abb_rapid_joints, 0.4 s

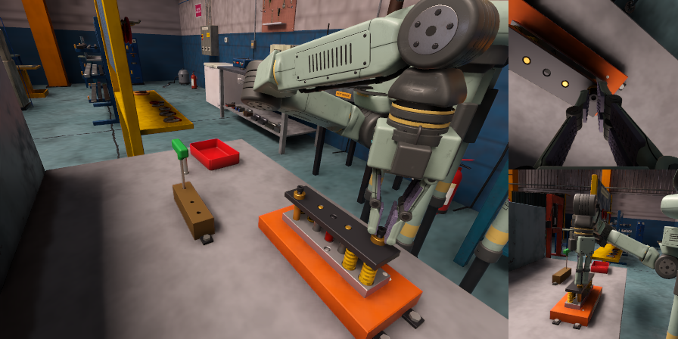R joints -20 107 -69 105 -67 104 -119, 332 431 136, 0 0 -100, -94 34 0, 10. Torso joints 601. Base. Camera 497 738 364, 8 -89 -45, -99 -10 3
MoveAbsJ [-20.1,107.4,-69.4,104.8,-67.3,104.1,-119.2], vmax, fine, tool0;
g_MoveTo 10.4;
Set_torso [601.3];
Set_base [0.0,0.0,0.0];

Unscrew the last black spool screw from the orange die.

MoveAbsJ [-20.6,106.7,-68.8,104.5,-67.7,105.0,-159.0], vmax, fine, tool0;
g_MoveTo 0.5;
Set_base [0.0,-0.1,0.0];
